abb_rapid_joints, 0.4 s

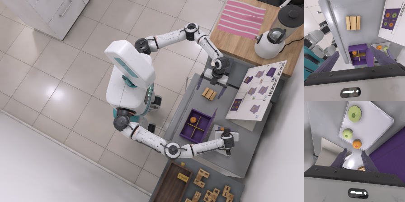R joints 89 20 -96 46 116 -71 -76, 645 -103 932, 8 44 -90, -99 -10 -13, 59. L joints 94 31 -77 83 108 -93 -50, 494 85 1051, -9 -33 -94, 97 -25 -1, 128. Torso joints 368. Base. Camera 366 -411 2388, -15 26 -95, 97 22 -9
T_ROB_R: MoveAbsJ [89.3,20.0,-95.6,46.2,115.9,-70.5,-76.2], vmax, fine, tool0;
T_ROB_R: g_MoveTo 59.1;
T_ROB_L: MoveAbsJ [94.1,31.4,-77.4,83.0,107.6,-92.6,-49.7], vmax, fine, tool0;
T_ROB_L: g_MoveTo 128.0;
Set_torso [367.9];
Set_base [0.0,0.0,0.0];

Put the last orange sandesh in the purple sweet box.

T_ROB_R: MoveAbsJ [88.5,20.1,-95.5,46.1,115.4,-69.7,-76.4], vmax, fine, tool0;
T_ROB_L: MoveAbsJ [94.1,31.3,-77.4,82.9,107.6,-92.6,-49.7], vmax, fine, tool0;
